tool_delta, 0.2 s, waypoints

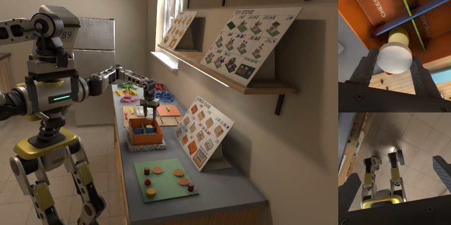R -310 244 638, 0 100 0, -57 0 -82, 110. L -79 565 1335, 6 99 12, -91 0 42, 50. Base. Camera 697, 3 37 93, 100 -7 0

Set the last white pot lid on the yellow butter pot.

R500501500 L494508516500499500498 B500500500
